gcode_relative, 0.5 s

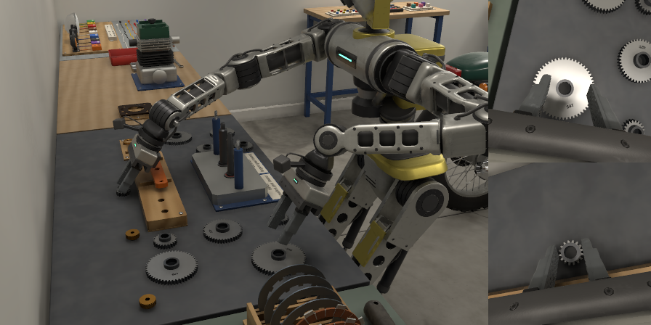R 695 -10 27, 57 2 -82, 2 -100 -1, 33. L 410 373 71, 50 1 -87, 2 -100 0, 51. Base. Camera 710 1248 648, -23 -88 -42, -97 26 -1

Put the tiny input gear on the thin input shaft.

T1 G91 G1 X-2.4 Y0.7 Z17.5 A0.0 B0.0 C0.0 S0.4
